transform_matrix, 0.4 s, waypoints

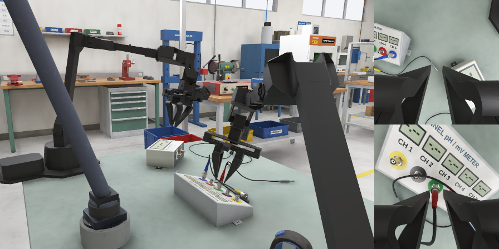R 311 -22 64, -28 7 -96, -50 84 21, 21. L 322 201 168, -33 -6 -94, -12 99 -2, 18. Camera -213 -540 373, 60 77 -23, 79 -62 1
right matrix: -0.819 -0.500 -0.281 0.311 -0.538 0.840 0.074 -0.022 0.199 0.212 -0.957 0.064; gripper: 0.021
left matrix: -0.938 -0.121 -0.326 0.322 -0.109 0.992 -0.056 0.201 0.330 -0.017 -0.944 0.168; gripper: 0.018

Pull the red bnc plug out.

right matrix: -0.818 -0.503 -0.281 0.313 -0.541 0.838 0.074 -0.023 0.198 0.212 -0.957 0.064; gripper: 0.000
left matrix: -0.938 -0.120 -0.325 0.322 -0.108 0.993 -0.057 0.201 0.329 -0.019 -0.944 0.168
